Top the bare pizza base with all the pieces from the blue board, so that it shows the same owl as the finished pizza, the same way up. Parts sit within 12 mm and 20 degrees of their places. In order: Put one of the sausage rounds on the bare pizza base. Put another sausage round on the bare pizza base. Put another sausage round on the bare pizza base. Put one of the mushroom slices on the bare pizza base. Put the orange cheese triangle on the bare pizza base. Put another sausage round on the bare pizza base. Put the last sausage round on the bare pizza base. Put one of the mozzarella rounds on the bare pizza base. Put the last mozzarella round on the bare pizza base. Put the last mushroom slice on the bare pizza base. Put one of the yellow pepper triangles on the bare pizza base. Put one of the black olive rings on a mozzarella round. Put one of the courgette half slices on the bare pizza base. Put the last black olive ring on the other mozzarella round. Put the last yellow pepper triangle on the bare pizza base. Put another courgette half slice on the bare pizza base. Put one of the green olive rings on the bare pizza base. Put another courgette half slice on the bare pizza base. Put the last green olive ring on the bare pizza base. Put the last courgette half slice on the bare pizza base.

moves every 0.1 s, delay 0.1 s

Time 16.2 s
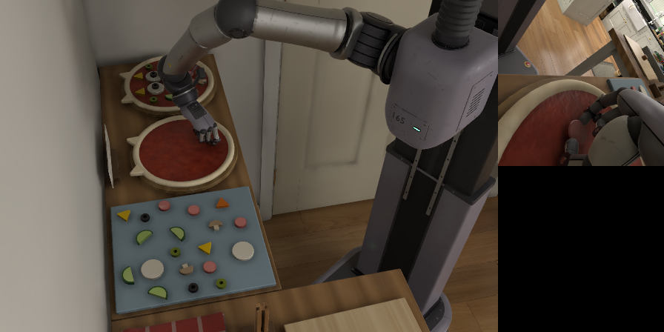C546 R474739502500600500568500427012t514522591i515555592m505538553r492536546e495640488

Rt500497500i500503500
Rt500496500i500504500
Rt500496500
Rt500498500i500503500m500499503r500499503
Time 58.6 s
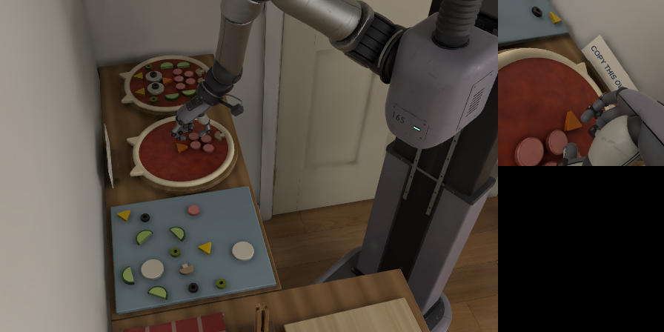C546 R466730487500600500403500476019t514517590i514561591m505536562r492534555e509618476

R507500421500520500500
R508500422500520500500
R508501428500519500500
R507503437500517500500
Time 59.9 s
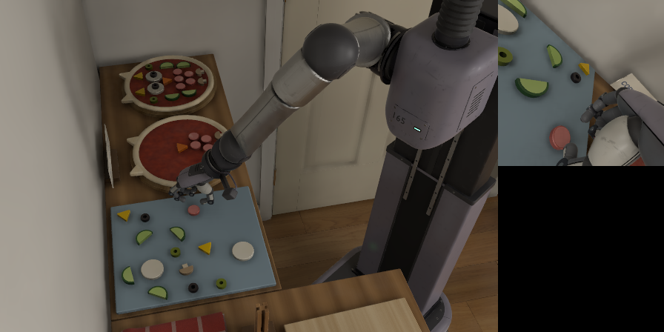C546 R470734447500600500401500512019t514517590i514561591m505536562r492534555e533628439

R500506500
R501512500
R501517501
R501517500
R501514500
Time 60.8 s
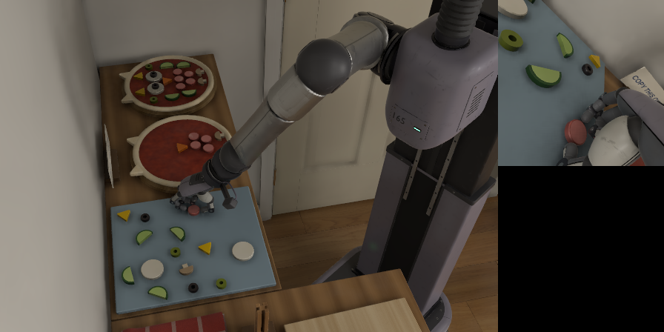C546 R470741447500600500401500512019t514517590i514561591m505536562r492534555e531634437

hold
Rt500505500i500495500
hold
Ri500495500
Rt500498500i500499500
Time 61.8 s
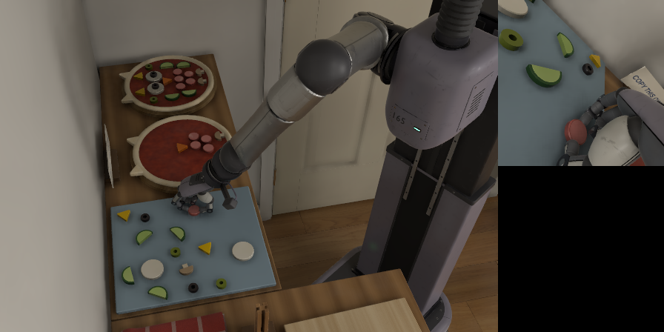C546 R470741447500600500401500512012t514521590i515556591m505536559r492534553e531634437

R501489500r500500498
R500485505t500506498i501494498m500500497r500500498
R500481514r500500498
R500479530
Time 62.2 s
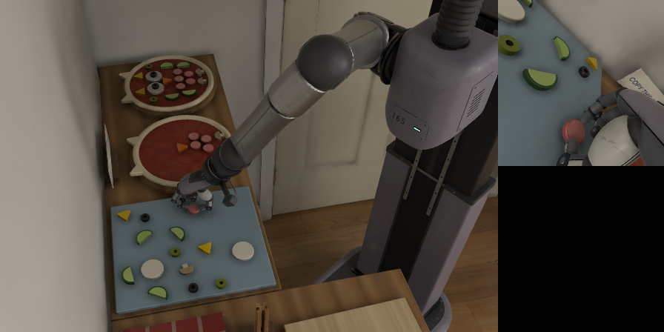C546 R470738448500600500401500512011t514522591i515555591m505536556r492534551e531630439

R500478547m500500498r500501498
R500482561e475476535
R501488569e469481541
R501495569m500501499r500501499e467488542
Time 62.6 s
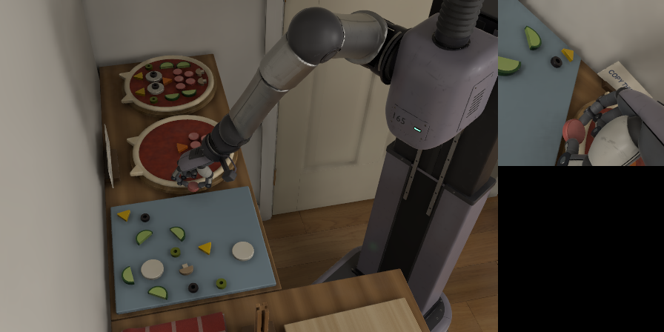C546 R469731467500600500401500512011t514522591i515555591m505536554r492535548e523622450

R501499563e467493542
R502504552e472500535
R501509538501501500500e477507525
R501512524e483511514
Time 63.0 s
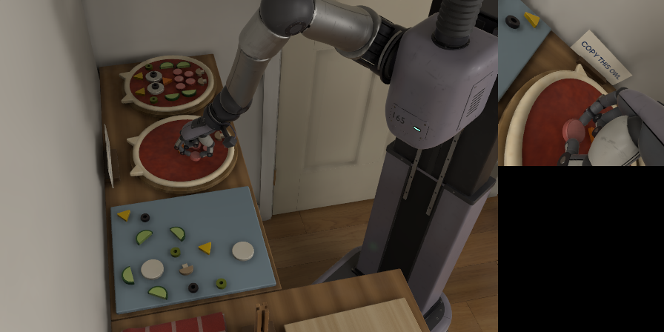C546 R469731484500600499401500512011t514522591i515555591m505537553r492535548e513621462

R501513511
R501513504
R501513500
R501511499
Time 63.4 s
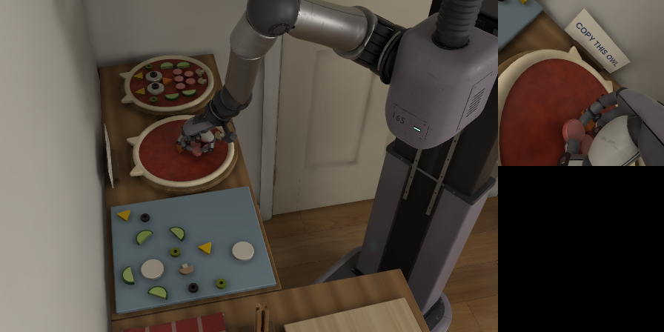C546 R469736489500600500401500512011t514522591i515555591m505537553r492535548e510625463

R501508499
R501505499
hold
hold
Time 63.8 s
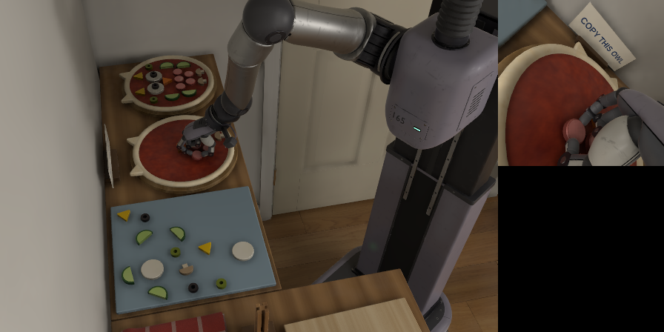C546 R469738489500600500401500512011t514523590i515556591m505537553r492535548e509627463

hold
R500499500
hold
hold
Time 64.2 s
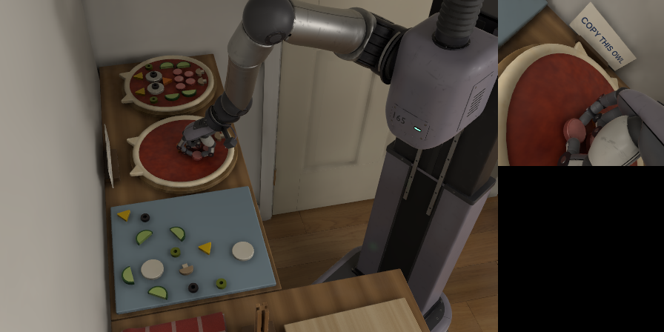C546 R469738489500600500401500512011t514523590i515556591m505537553r492535548e508627463

R501500499
R501499500
hold
hold
hold
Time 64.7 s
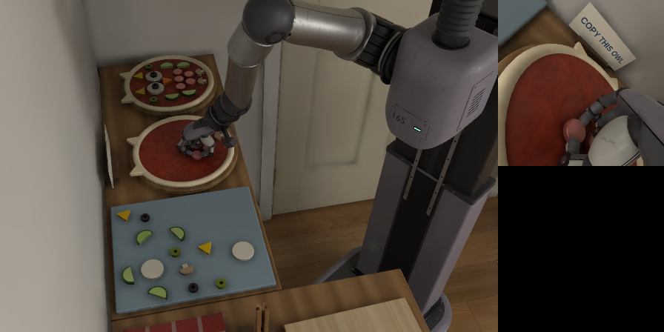C546 R469738489500600500401500512011t514523590i515556591m505537553r492535548e509627463

hold
Re497496510
Re492492527
Re489487541
Re489487548
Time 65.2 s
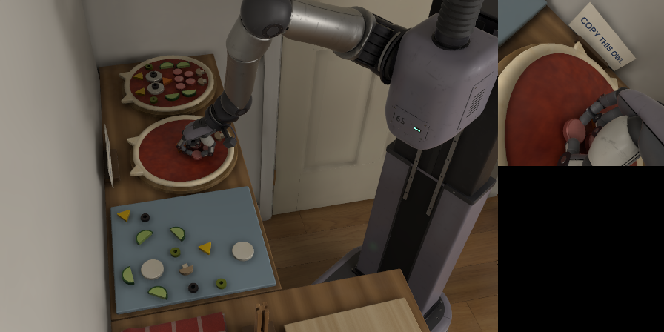C546 R469738489500600500401500513011t514523590i515556591m505537553r492535548e507625470

Re491489550
Re492493552
Re494497554
Re495500556
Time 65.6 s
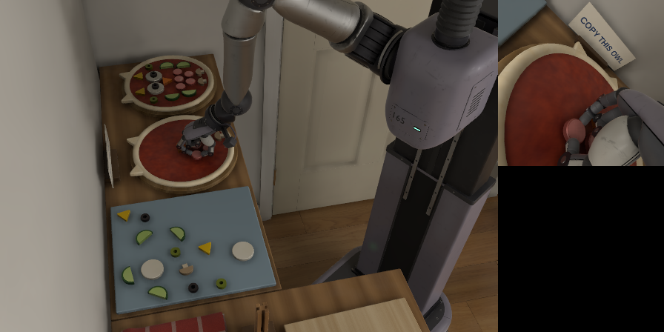C546 R469738489500600500401500513011t514523590i515556591m505537553r492535548e504621487

R501500499t501504499i501495499r500501499e497504553
R501501499t500501500i500499500r500500499e498505538
Rt500499500i500501500r500499500e499505520
R501501499t500497500i500502500r500499501
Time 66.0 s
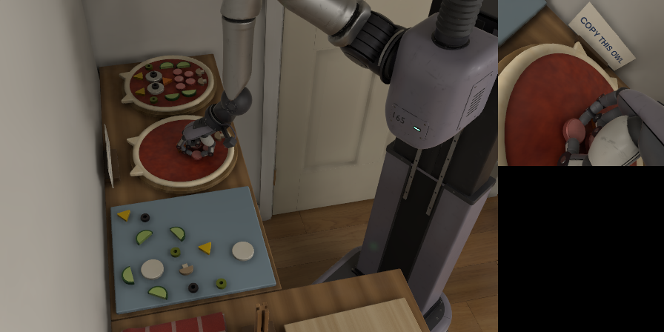C546 R469738489500600500401500513012t514522590i515557592m505537553r492535547e503623501

R501501499t500496500i500503499r500500501
Rt499495500i499504499
Rt498489501i498512500m500499504r500499504
Rm500499506r500499505
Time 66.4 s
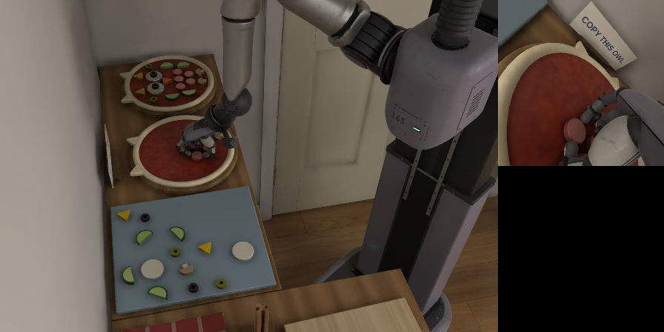C546 R469739489500600500401500512022t513516591i514563591m505537554r492535549e503623501

R501499500t499493501m500499506r500499505
Rm500500505r500500504
hold
hold
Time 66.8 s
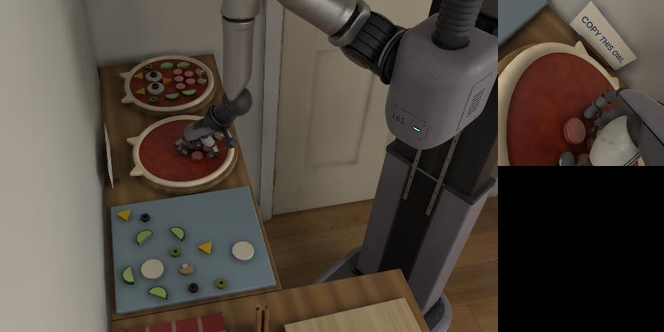C546 R469739489500600500401500512032t512509591i513570592m505536562r492534555e503623501

Rm500500501
R501497500
R501494500
R501489500
R502485497
R505482488
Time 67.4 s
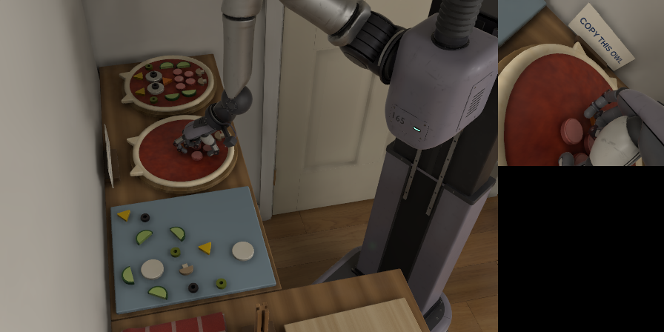C546 R469736489500600500401500512032t512509591i513570592m505536562r492534555e504620501

R510481475
R518484457
R524489441
R529494430
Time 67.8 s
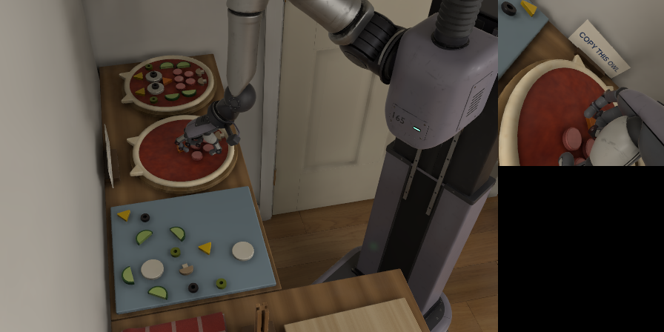C546 R473731480500600500401500513032t512509591i513570592m505536562r492534555e508615490

R531498425
R532499423e519502438
R533500422e523504442
R533500422e526506447
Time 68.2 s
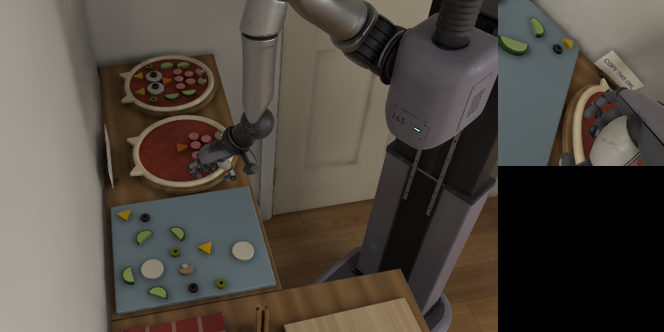C546 R482730455499600501401499513032t512509591i513570592m505536562r492534555e515615468

R533501424
R531501430
R527503439
R520507455
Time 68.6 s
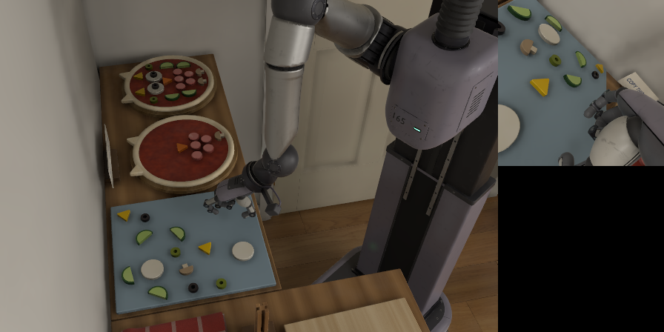C546 R493731430499600501401499513032t512509591i513570592m505536562r492534555e523618453

R513511469
R507509484
hold
hold
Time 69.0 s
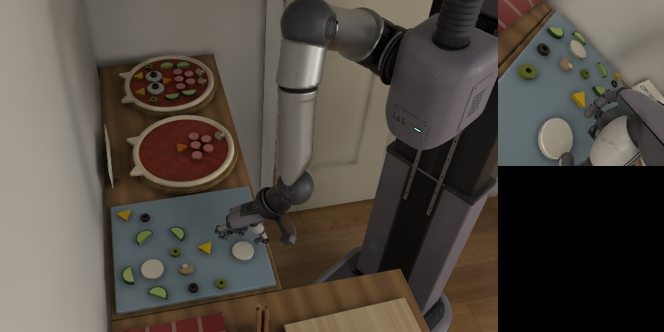C546 R498734420500600501401500512032t512509591i513570592m505536562r492534555e524622448

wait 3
R500499500
R499499500
hold
hold
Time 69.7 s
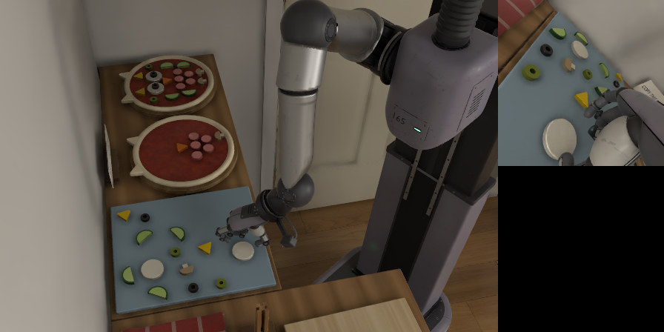C546 R497734420500600500401500512032t512509591i513570592m505536562r492534555e524622449

hold
R501501500
R501506500
R501512500
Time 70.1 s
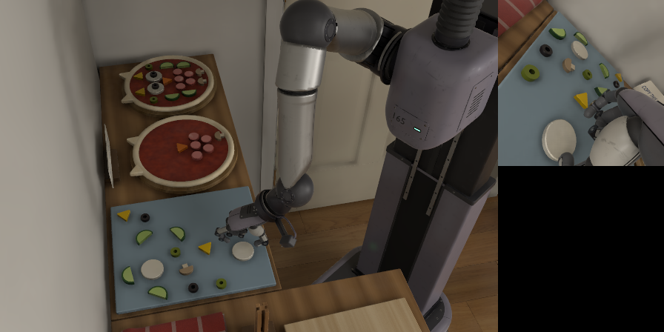C546 R497734420500600500401500513032t512509591i513570592m505536562r492534555e524623448

R500516500
R501517501
R501514501
R501510500
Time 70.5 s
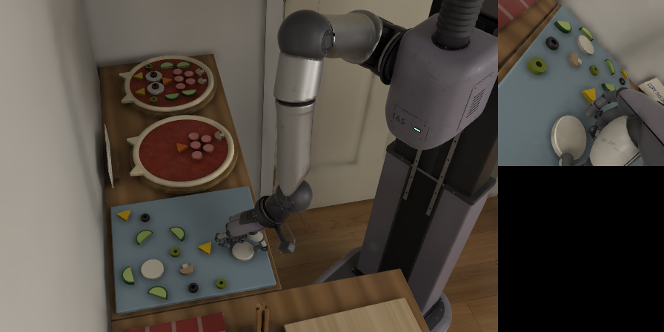C546 R497740420500600501401500512032t512509591i513570592m505536562r492534555e523627446

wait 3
Rt501500500
hold
Rt501505499i500495500
hold
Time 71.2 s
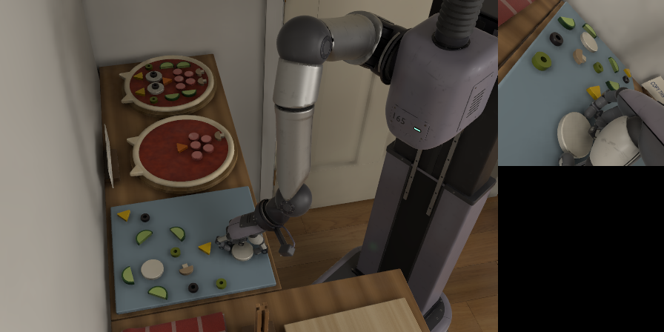C546 R497741420500600500401500512030t513510591i513569592m505536562r492534555e523628445

hold
R501500500i500499500
Rt500504500i501496499m500500499r500500499
Rt500506499i501494498m500500497r500500498
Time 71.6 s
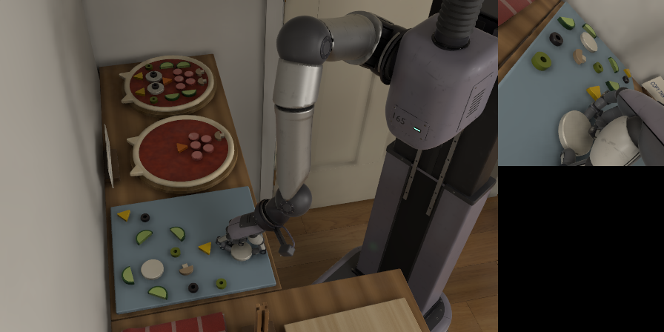C546 R497741420500600500401500513027t513512590i513567592m505536562r492534555e523629445

R501499500
R501497500i501494499m500500497r500500498
R501493500m500500497r500500498
R501489500t501505499r500500498
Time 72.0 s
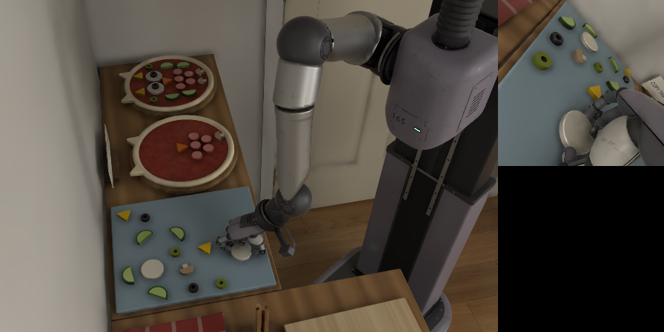C546 R497741420500600500401500512024t513514590i514565591m505536558r492534552e523628446

R498485505499499500500m500500497r500500498
R492482515
R482479531500498500500t500505500i500494499m500500497r500500498
R472478548500497500500
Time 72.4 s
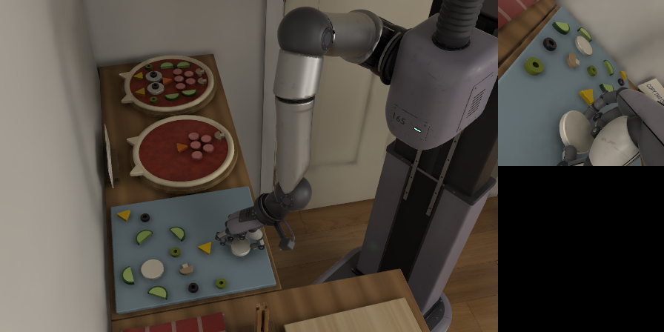C546 R496736422500600500401500511023t514515590i514564591m505536555r492534550e522623450

R464481562500496500500t500506499m500501498r500501498
R459488571500496500500
R458494574500496500500
R457498575501496500500r500501499
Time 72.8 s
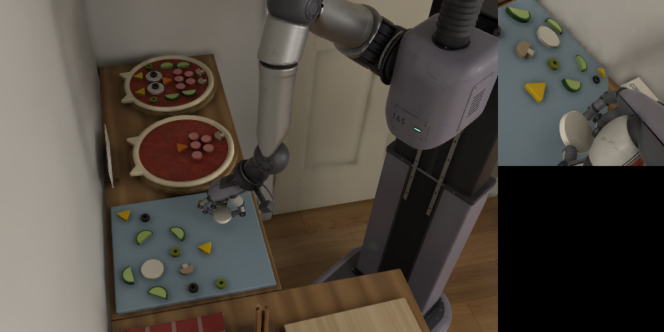C546 R483730442500600500400500507022t513516590i513564591m505537553r492535548e515616466

R458499575501495500500
R457499575501495501500
R458499575500495501500i501494499
R457499575500496501500
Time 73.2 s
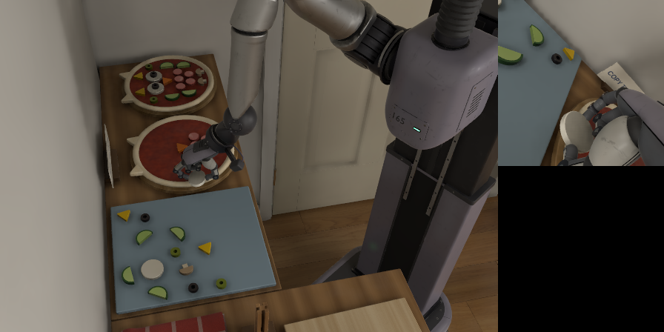C546 R466730471500600500400500501021t513517590i513563591m505537553r492536547e507616489

R460500572500496500500
R464501566501496500500
R471504553
R479509539501498500500
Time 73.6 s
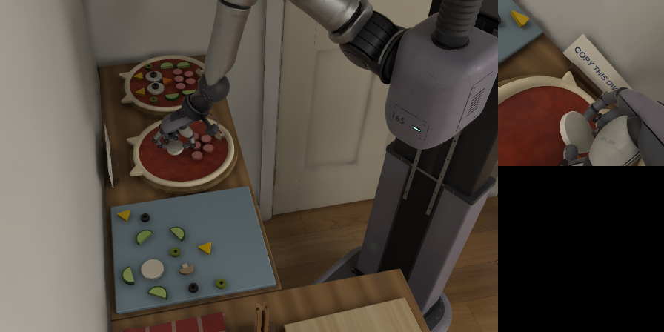C546 R453731494500600500400500496021t513516590i514563591m505537553r492536547e506620508

R487512524t501505499
R493513511500499501500
R498513504
R500512500
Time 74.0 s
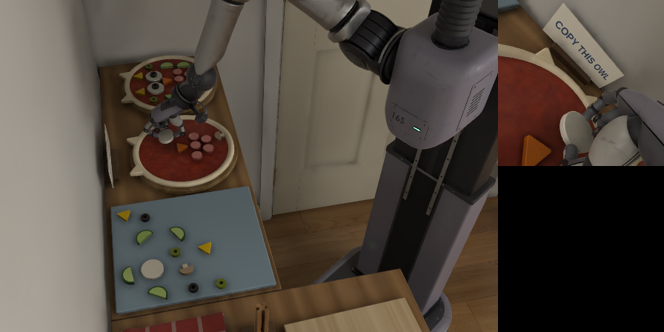C546 R449735500500600500400500495021t513517590i514563591m505537553r492536547e504625514

R501510499
R501508499
hold
R501502499
